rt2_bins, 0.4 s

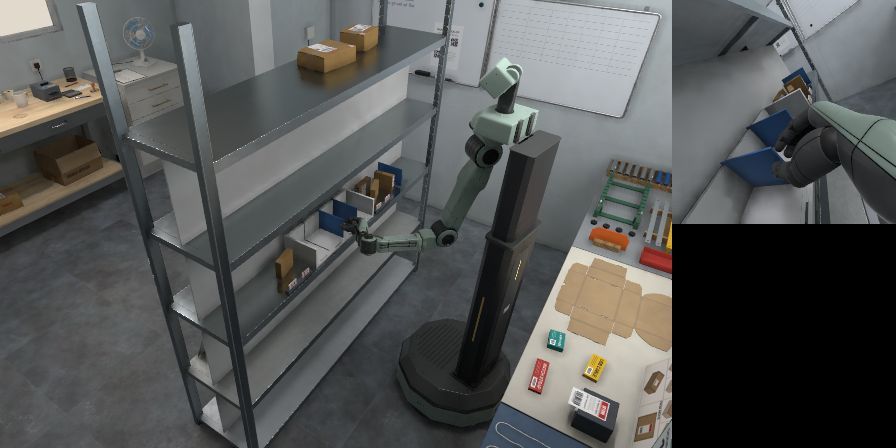R 558 284 91, 93 10 -34, 11 -99 -1, 16, tips 19 39 149, 30 73 150, 8 74 150, -13 49 79. Base. Camera -730 1636 1440, 57 -57 -58, -70 -71 1

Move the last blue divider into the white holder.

0 99 123 134 128 128 128 220 128 128 128 129 128 128 128 128 128 128 128 129 128 128 128
